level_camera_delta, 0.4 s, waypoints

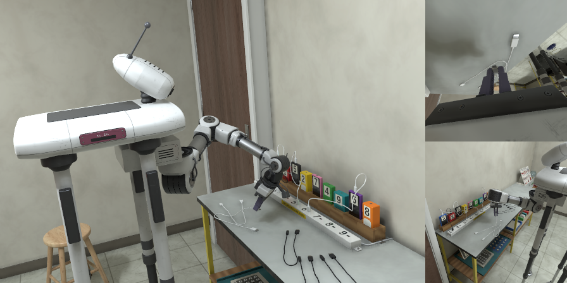R 116 740 1672, -43 87 24, -48 0 -88, 11. Base. Camera 822, -2 26 97, 100 10 0

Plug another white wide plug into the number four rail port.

R480476550499437500489 B500500500
